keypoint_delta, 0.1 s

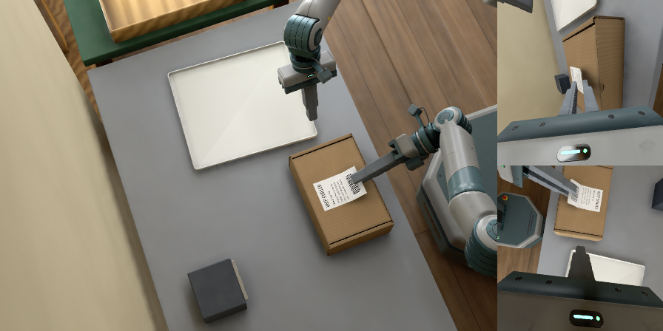R 88 1685 757, 10 94 -33, -93 -3 -37, 0. L 201 1743 608, -81 50 -31, 47 87 18, 14. Base. Camera 1850, -4 94 35, 100 4 0

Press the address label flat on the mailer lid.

R500500500500500500500500500 L511497503500500500500500500 B500500500
